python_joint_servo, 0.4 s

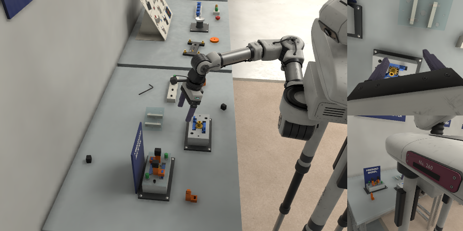R joints 93 102 -87 123 -79 70 1, 640 -173 94, 24 14 -96, 48 -88 -1, 91. Torso joints 623. Base. Camera 474 860 952, 15 -75 -64, -98 -20 0
arm.servo_j([1.621, 1.777, -1.526, 2.146, -1.373, 1.216, 0.018])
arm.gripper.move(0.091)
torso.move(0.623)
base.move(0.000, 0.000, 0.000)

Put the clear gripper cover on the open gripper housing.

arm.servo_j([1.479, 1.758, -1.551, 1.977, -1.322, 1.318, -0.317])
arm.gripper.move(0.110)
